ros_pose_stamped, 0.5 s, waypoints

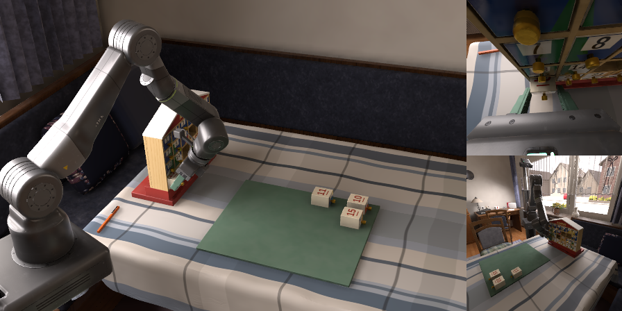R 541 33 83, -20 54 -82, 94 35 0, 53. Base. Camera -463 -1225 1134, 60 61 -52, 69 -72 -5
pose: {position: {x: 0.5411, y: 0.0334, z: 0.0827}, orientation: {x: -0.543, y: -0.783, z: -0.174, w: 0.248}}
gripper: {position: 0.0526}
base: {forward: 0.0000, left: 0.0000, turn_left: 0.000}

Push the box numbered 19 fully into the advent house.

pose: {position: {x: 0.5464, y: 0.0163, z: 0.0807}, orientation: {x: -0.547, y: -0.780, z: -0.173, w: 0.249}}
base: {forward: -0.0005, left: 0.0000, turn_left: 0.000}
